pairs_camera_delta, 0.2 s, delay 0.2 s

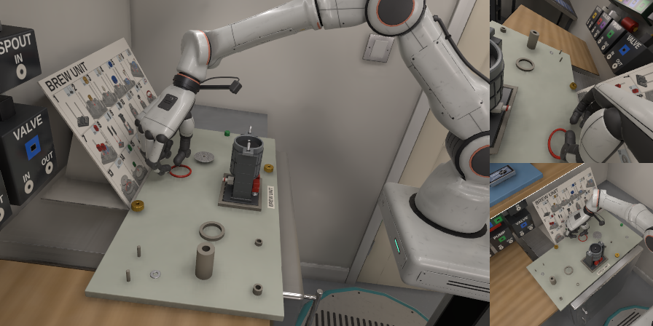R -179 13 834, -9 83 56, -54 43 -72, 5, tips 24 48 155, 25 86 157, 9 62 105, -14 57 94, -31 56 84. Base. Camera 1342, 12 -85 -51

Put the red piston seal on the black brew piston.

position x=-2 y=+20 z=+11 grip=-1 thumb thumb_x=+0 thumb_y=-1 thumb_z=+0 index index_x=+0 index_y=-1 index_z=+0 middle middle_x=+0 middle_y=-1 middle_z=-1 ring ring_x=+0 ring_y=+0 ring_z=+0 little little_x=+0 little_y=+0 little_z=+0 | base forward=+0 left=+0 turn_left=+0.0
